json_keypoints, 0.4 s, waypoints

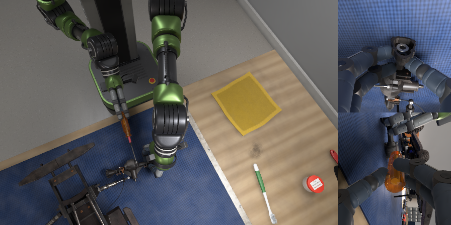R 580 -156 54, 98 -12 -14, 14 -2 99, 8, tips 0 -15 145, 12 7 145, -12 14 145. L 745 -137 28, -15 -28 -95, 98 -14 -12, 10, tips 0 20 144, 12 -9 145, -12 -4 145. Camera 847 -165 722, -30 21 -93, 44 90 6
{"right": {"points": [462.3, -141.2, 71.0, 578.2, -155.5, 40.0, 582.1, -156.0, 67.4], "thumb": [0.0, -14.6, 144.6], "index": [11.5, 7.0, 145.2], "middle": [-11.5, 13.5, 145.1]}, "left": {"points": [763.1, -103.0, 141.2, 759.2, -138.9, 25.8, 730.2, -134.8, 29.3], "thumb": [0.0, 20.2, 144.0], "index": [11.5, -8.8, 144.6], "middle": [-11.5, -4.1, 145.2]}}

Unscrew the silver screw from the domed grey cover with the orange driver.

{"right": {"points": [465.9, -133.1, 66.4, 582.2, -151.4, 41.1, 584.8, -151.4, 61.0], "thumb": [0.0, 20.4, 123.6], "index": [11.5, -18.0, 131.2], "middle": [-11.5, -18.5, 126.1]}, "left": {"points": [762.3, -102.9, 140.6, 753.6, -138.1, 25.8, 734.0, -135.3, 28.2], "thumb": [0.0, -13.4, 126.0], "index": [11.5, 24.8, 120.1], "middle": [-11.5, 18.9, 131.2]}}
